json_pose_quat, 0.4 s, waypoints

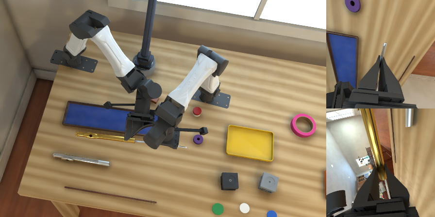R 395 42 135, 94 15 -31, -31 -3 -95, 19. L 375 223 128, 6 2 -100, 99 14 7, 5. Camera 911 216 1466, -45 -5 -89, -25 97 7
{"right": {"position": [0.395, 0.042, 0.135], "rotation": [0.451, -0.609, 0.532, -0.378], "gripper": 0.019}, "left": {"position": [0.375, 0.223, 0.128], "rotation": [0.016, 0.654, 0.756, 0.030], "gripper": 0.005}}

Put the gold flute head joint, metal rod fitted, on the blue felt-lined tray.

{"right": {"gripper": 0.009}, "left": {"position": [0.376, 0.217, 0.127], "rotation": [0.015, 0.653, 0.756, 0.029], "gripper": 0.000}}
